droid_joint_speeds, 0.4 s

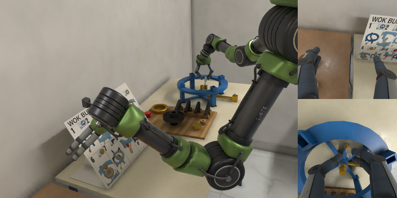R joints 47 44 53 32 -80 111, 570 -677 112, -5 -8 -100, -93 -35 8, 22, tips 0 -20 145, 12 19 147, -12 19 147. L joints 35 20 114 62 -111 76, 591 399 287, 67 0 -74, 0 -100 0, 126, tips 0 75 145, 12 -74 147, -12 -74 147. Torso joints 688. Base. Camera 73 916 719, 46 -79 -41, -88 -47 -8

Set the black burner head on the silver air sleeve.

[-0.16, -0.31, 0.83, 0.03, -0.43, 0.07, 0.56, 0.000, -0.036, 0.000, 0.000, 0.036, 0.000, 0.000, 0.036, 0.000, 0.00, 0.00, 0.00, 0.00, 0.00, 0.00, 0.00, 0.000, 0.000, 0.000, 0.000, 0.000, 0.000, 0.000, 0.000, 0.000, 0.000, 0.000, 0.000, 0.000]
